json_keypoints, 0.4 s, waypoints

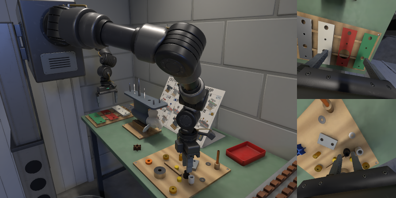R 383 -489 51, 1 -1 -100, -36 -93 0, 29. L 360 243 97, 0 1 -100, -100 -3 0, 110. Base. Camera -77 -959 560, 50 80 -34, 84 -54 -3
{"right": {"points": [382.7, -488.6, 170.8, 392.0, -466.6, 50.8, 374.7, -511.9, 50.9]}, "left": {"points": [359.7, 242.2, 217.2, 294.8, 240.9, 97.2, 424.7, 244.7, 97.2]}, "base": [0.0, 0.0, 0.000]}

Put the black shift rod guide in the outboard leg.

{"right": {"points": [381.9, -488.4, 146.5, 391.2, -466.4, 26.4, 373.9, -511.7, 26.6]}, "left": {"points": [359.7, 242.1, 217.3, 294.9, 240.9, 97.3, 424.8, 244.7, 97.4]}}
